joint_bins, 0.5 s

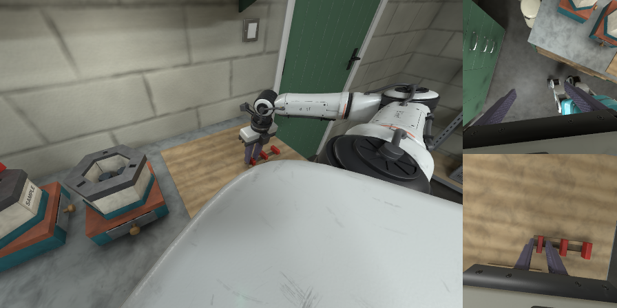R joints 98 112 -110 112 -103 72 33, 284 -576 867, 15 -9 -98, -52 -86 1, 31. L joints -7 136 37 95 -40 104 -149, 348 310 1255, 0 0 -100, 0 -100 0, 128. Torso joints 373. Base. Head -62 41. Camera 109 -74 1350, 35 -66 -66, -88 -47 0

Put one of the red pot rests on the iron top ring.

127 128 124 126 128 121 127 0 128 128 128 128 128 128 128 255 128 128 128 128 128 128
